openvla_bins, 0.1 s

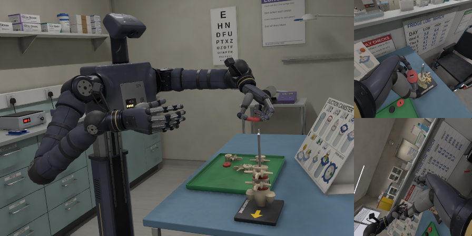R -18 -36 1018, 88 -30 35, 43 22 -88, 96, tips 15 -12 123, 21 106 124, 4 106 125, -13 107 122, -28 104 102. L 240 12 1145, -26 93 -27, -80 -5 60, 26, tips 17 -19 107, 17 -74 108, 6 -45 63, -10 -42 56, -22 -41 51. Camera 492, -7 -98 -17

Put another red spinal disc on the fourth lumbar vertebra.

128 128 128 128 128 128 255 128 128 128 128 128 128 128 128 128 128 128 128 128 128 128 132 129 117 129 117 125 29 128 128 128 128 128 128 128 128 128 128 128 128 128 128 128
